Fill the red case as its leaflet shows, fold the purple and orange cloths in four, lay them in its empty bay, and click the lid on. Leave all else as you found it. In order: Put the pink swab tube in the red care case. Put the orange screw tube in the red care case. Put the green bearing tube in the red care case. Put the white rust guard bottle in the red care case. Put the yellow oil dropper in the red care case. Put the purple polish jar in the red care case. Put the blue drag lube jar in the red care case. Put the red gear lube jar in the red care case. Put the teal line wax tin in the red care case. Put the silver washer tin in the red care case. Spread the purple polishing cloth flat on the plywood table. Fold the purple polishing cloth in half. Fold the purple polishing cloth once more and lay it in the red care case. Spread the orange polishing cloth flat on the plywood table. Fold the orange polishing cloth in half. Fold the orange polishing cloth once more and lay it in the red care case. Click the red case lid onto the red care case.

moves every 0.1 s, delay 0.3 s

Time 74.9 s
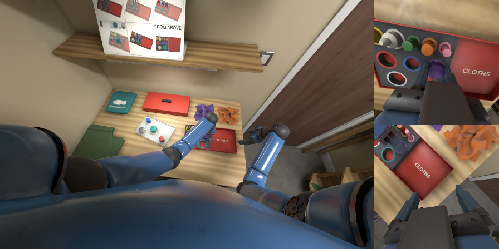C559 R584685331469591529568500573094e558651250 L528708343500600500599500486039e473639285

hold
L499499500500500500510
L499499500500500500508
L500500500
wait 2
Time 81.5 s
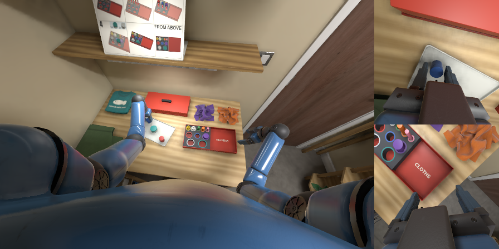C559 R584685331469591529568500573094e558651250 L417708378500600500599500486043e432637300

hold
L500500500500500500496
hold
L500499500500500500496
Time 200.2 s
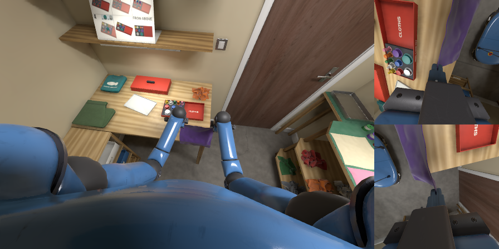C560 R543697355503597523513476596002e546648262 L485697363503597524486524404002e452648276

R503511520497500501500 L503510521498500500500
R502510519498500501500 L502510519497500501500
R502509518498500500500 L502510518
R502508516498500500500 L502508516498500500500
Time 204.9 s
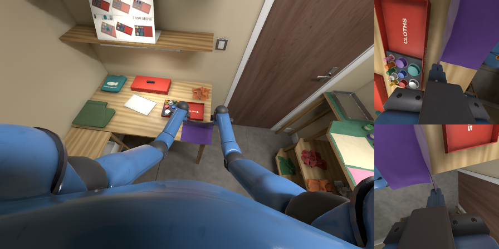C559 R546710369504597525513474596002e547644273 L489710378504597526486526404002e456643287

R497505485508500499500 L498505485508500499500
R498505487507500499500 L498505487507500499500
R499504488506500499500 L499504489506500499500
R499503490506500500500 L499503490506500499500
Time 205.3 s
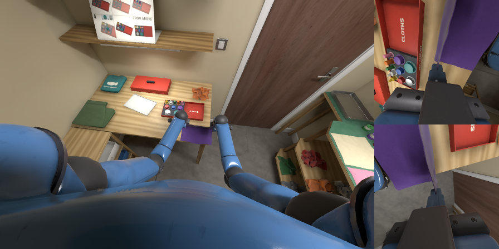C559 R545711362505593536513463592002e546649259 L487711370505593536487537408002e452649274

R499503492505500500500 L499503491505500499500
R499503493504500499500 L499503492504500500500
R499502494504500499500 L499502494504500500500
R499502495 L499502495
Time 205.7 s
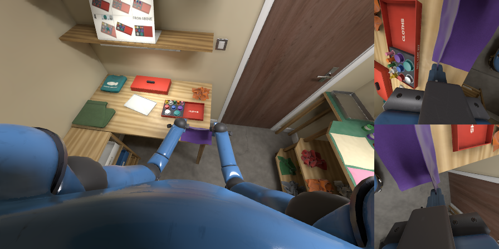C560 R545713357506589545512455588002e547651250 L487713365507589545487545412002e449651266

R500501497502500500500 L500501497502500499500
R500500499
hold
hold
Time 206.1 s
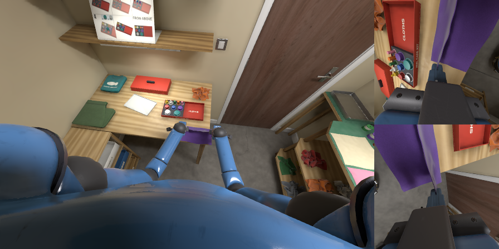C559 R544714355507587549512451586002e547652247 L487714363507587549488549414002e448652263

hold
R500501498501500500500 L499501499501500500500
R499503496503500500500 L499503497503500500500
R498506494505500499500 L498505494505500500500
R498507493507500499500 L498507492507500499500
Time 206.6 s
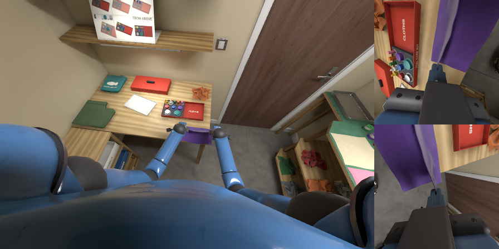C560 R544714354507587550512450586002e547652246 L487714363507587550488550414002e447652262

R498508490508500499500 L497509491508500499500
R497509489509500499500 L497510490509500499500
R497510489509500499500 L498510490510500498500
R498511490509500498500 L497511490509500498500
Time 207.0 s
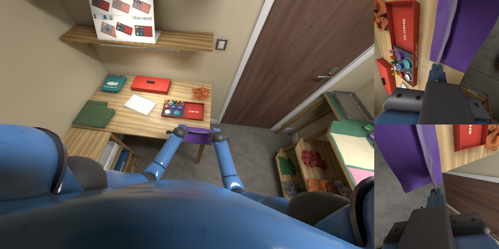C560 R544717352508582556511443581002e547653239 L486717360508582556488557419002e445652256

R498511491509500498500 L497511491509500499500
R498511491509500499500 L498511492509500499500
R498510492508500499500 L498510492508500499500
R498510493507500499500 L498509493507500499500
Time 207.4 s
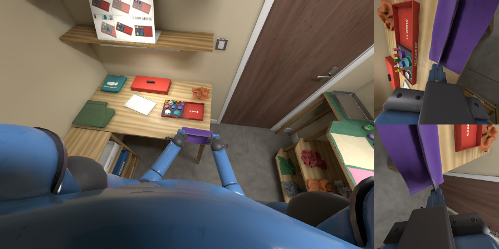C559 R543722347510574567510433573002e548653232 L484722356510574567490568427002e441653250

R499509494506500499500 L499509494506500499500
R499508494505500500500 L499508495505500499500
R499507495505500500500 L499507496505500500500
R499506496504500499500 L499506496504500500500
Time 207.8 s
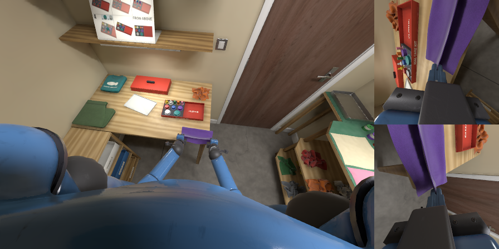C559 R542726344511565575509424565002e549653229 L484726353511565575491576436002e440653247

R500505497504500499500 L500505497503500499500
R500504498503500500500 L500504497503500499500
R499503498502500500500 L500503498
R499502499 L500502498502500500500
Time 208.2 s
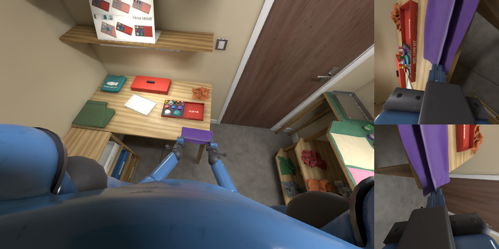C559 R541729342512560579508420560002e549653228 L483729351511560579491580441002e439653247

R500501499501500500500
hold
hold
hold
